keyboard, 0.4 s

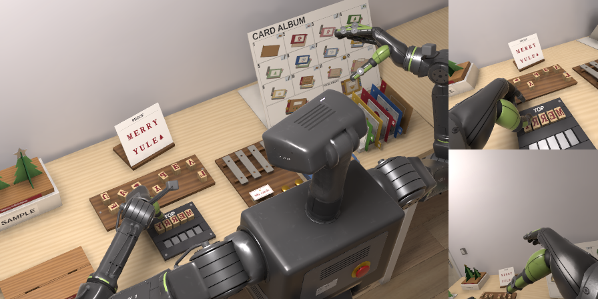R 307 1101 1284, -91 40 -9, -26 -40 88, 96, tips 15 -12 123, 21 106 124, 4 106 125, -13 107 122, -28 104 102. L -149 1505 1127, 36 90 23, 54 0 -84, 16, tips 15 -25 124, 15 -69 126, 7 -42 70, -10 -40 63, -22 -40 56. Base. Camera 2373, 1 75 67, 100 -2 0

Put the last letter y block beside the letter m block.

R> f1 w2 L> a4 f5 w73 k1 q5 j1 x1 middle 0 0 3 ring 0 0 2 little 0 0 2
